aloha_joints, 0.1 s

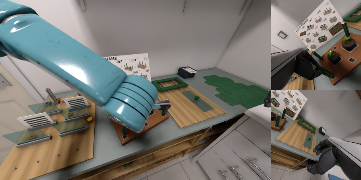R joints 133 95 -87 121 90 -85 23, 425 -428 1051, 0 0 -100, 100 6 0, 46, tips 15 16 124, 24 77 125, 6 77 125. L joints 140 13 -105 129 94 -95 146, 396 77 976, 1 1 -100, -81 -59 -2, 3, tips 15 -34 124, 16 -59 125, 7 -45 63. Torso joints 205. Base. Head 6 37. Camera 199 9 1272, 79 8 -61, 10 -99 0
[2.448, 0.219, -1.835, 2.253, 1.649, -1.662, 2.541, 0.03, 0.015, -0.034, 0.124, 0.016, -0.059, 0.125, 0.007, -0.045, 0.063, 2.320, 1.661, -1.525, 2.108, 1.576, -1.485, 0.394, 0.48, 0.015, 0.016, 0.124, 0.024, 0.077, 0.125, 0.006, 0.077, 0.125, 0.205, 0.000, 0.000, 0.000, 0.101, 0.650]

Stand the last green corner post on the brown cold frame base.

[2.427, 0.207, -1.853, 2.265, 1.622, -1.650, 2.570, 0.00, 0.017, -0.048, 0.120, 0.018, -0.047, 0.120, 0.007, -0.045, 0.063, 2.320, 1.662, -1.525, 2.109, 1.576, -1.485, 0.393, 0.48, 0.015, 0.016, 0.124, 0.024, 0.077, 0.125, 0.006, 0.078, 0.125, 0.205, 0.000, 0.000, 0.000, 0.103, 0.650]
